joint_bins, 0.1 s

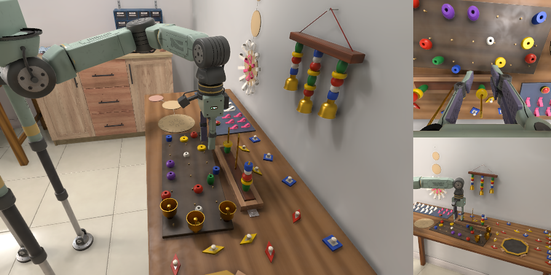R joints -34 100 86 103 80 91 110, 701 -158 77, 1 0 -100, -1 100 0, 36. Torso joints 526. Base. Camera 564 -737 468, 18 82 -54, 98 -21 1

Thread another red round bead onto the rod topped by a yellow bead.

118 127 126 137 128 129 128 68 128 128 128 128
